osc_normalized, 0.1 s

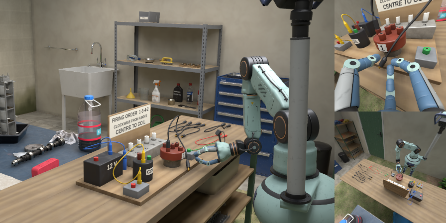R 421 -134 907, 85 46 -26, 21 -74 -64, 20, tips 0 -34 147, 9 5 147, -8 5 146. Base. Camera -249 1279 1491, 50 -83 -24, -85 -52 3

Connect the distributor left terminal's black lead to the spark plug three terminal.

[0.027, 0.011, -0.006, 0.000, 0.000, 0.007, 0.72, 0.000, 0.000, 0.000, 0.000, 0.000, 0.000, 0.000, 0.000, 0.000, 0.000, 0.000, 0.000]
